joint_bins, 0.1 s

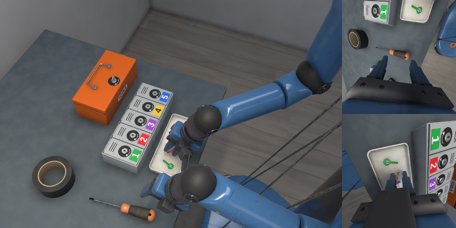R joints -38 -8 97 -14 -70 -45, 409 -23 35, 40 3 -92, 91 -9 40, 20. L joints -7 -20 124 0 -79 92, 398 175 133, 42 -6 -90, -90 7 -43, 60. Torso joints 783. Camera 303 460 992, 13 -53 -84, -96 -27 3

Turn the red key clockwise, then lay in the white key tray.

129 125 136 131 124 126 1 128 128 128 128 128 128 163 128
